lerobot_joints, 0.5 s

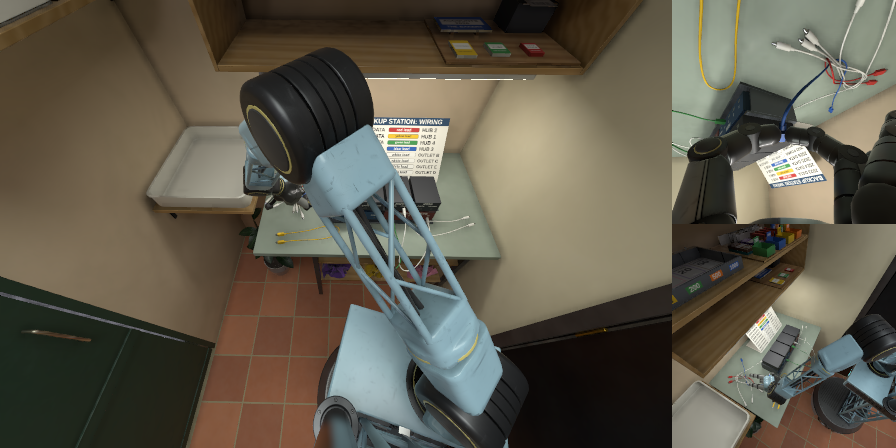R joints -61 43 -4 101 -55 44 55, 569 518 170, 57 -23 -79, 61 77 22, 3, tips 0 -16 158, 30 126 156, 0 11 159, -30 124 158. Torso joints 598. Base. Camera 8 224 897, 53 16 -83, 28 -96 0
{"j1.pos": -61.5, "j2.pos": 42.8, "j3.pos": -3.6, "j4.pos": 100.9, "j5.pos": -54.8, "j6.pos": 44.2, "j7.pos": 54.7, "grip.pos": 2, "thumb_x.pos": 0.0, "thumb_y.pos": -15.7, "thumb_z.pos": 157.7, "index_x.pos": 30.3, "index_y.pos": 126.2, "index_z.pos": 155.6, "middle_x.pos": 0.0, "middle_y.pos": 11.0, "middle_z.pos": 158.5, "ring_x.pos": -30.3, "ring_y.pos": 124.1, "ring_z.pos": 157.6, "t1.pos": 598.0, "forward.pos": 0.0, "left.pos": 0.0, "turn_left.pos": 0.0}

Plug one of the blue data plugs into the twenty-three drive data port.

{"j1.pos": -65.7, "j2.pos": 38.9, "j3.pos": -2.4, "j4.pos": 108.3, "j5.pos": -53.3, "j6.pos": 44.6, "j7.pos": 59.1, "grip.pos": 0, "thumb_x.pos": 0.0, "thumb_y.pos": 2.7, "thumb_z.pos": 145.4, "index_x.pos": 30.3, "index_y.pos": 126.1, "index_z.pos": 155.7, "middle_x.pos": 0.0, "middle_y.pos": -15.8, "middle_z.pos": 140.1, "ring_x.pos": -30.3, "ring_y.pos": 126.1, "ring_z.pos": 155.7, "t1.pos": 598.0, "forward.pos": 0.2, "left.pos": 0.0, "turn_left.pos": 0.0}
